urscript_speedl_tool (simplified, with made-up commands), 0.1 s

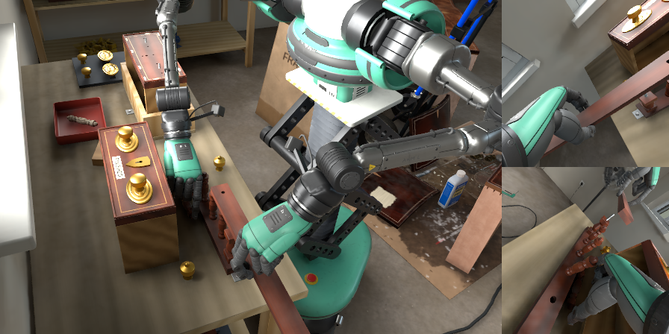R -104 738 747, -12 99 -6, 40 0 -92, 71, tips 15 -12 123, 15 106 124, 6 44 74, -10 40 66, -21 39 60. L 50 620 473, 0 100 -2, 92 1 39, 29, tips 15 -24 124, 24 -68 125, 7 -68 126, -10 -43 56, -22 -42 51. Camera 773, 4 65 76, 100 -6 0

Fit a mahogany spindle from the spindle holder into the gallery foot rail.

right: speedl(in_tool([0.009, -0.001, 0.046, -0.06, 0.06, 0.04]), a=5)
right: rq_move(66)
right: set_thumb([0.000, 0.000, 0.000])
right: set_index([0.000, 0.000, 0.000])
right: set_middle([0.000, 0.000, 0.000])
right: set_ring([0.000, 0.000, 0.000])
right: set_little([0.000, 0.000, 0.000])
left: speedl(in_tool([0.000, 0.000, 0.000, 0.00, 0.00, 0.00]), a=5)
left: rq_move(219)
left: set_thumb([0.000, 0.000, 0.000])
left: set_index([0.000, 0.000, 0.000])
left: set_middle([0.000, 0.000, 0.000])
left: set_ring([0.000, 0.000, 0.000])
left: set_little([0.000, 0.000, 0.000])
